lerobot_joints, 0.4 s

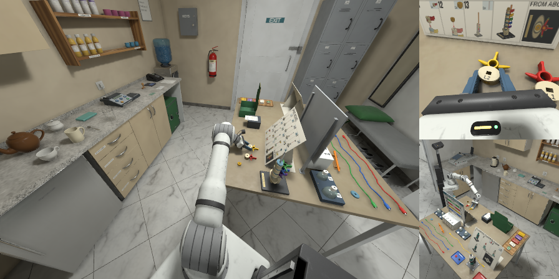R joints 64 72 60 111 -61 123, 221 -734 18, -66 -50 -56, -61 80 0, 41. Torso joints 501. Base. Head -52 39. Camera -24 82 743, 47 -61 -63, -79 -61 0
{"j1.pos": 63.7, "j2.pos": 71.9, "j3.pos": 59.6, "j4.pos": 111.0, "j5.pos": -60.7, "j6.pos": 122.8, "grip.pos": 37, "t1.pos": 501.3, "forward.pos": 0.0, "left.pos": 0.0, "turn_left.pos": 0.0, "pan.pos": -52.1, "tilt.pos": 39.3}

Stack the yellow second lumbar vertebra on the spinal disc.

{"j1.pos": 63.8, "j2.pos": 68.3, "j3.pos": 62.5, "j4.pos": 111.4, "j5.pos": -60.9, "j6.pos": 121.9, "grip.pos": 28, "t1.pos": 501.5, "forward.pos": 0.0, "left.pos": 0.0, "turn_left.pos": 0.0, "pan.pos": -52.3, "tilt.pos": 39.3}
